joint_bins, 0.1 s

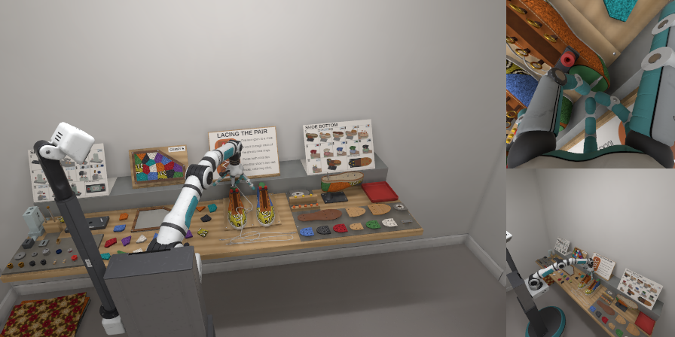R joints 24 60 44 4 75 -10, 733 -285 134, 3 6 -100, 97 -26 1, 13, tips 0 -14 133, 113 -37 129, 9 11 133, -9 12 133, -112 -36 129. Torso joints 693. Base. Camera -833 -279 1203, 85 -6 -53, -10 -99 -5

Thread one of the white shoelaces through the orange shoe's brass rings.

129 128 130 132 126 131 21 128 128 128 128 128 128 128 128 128 128 128 128 128 128 128 128 128 128 128
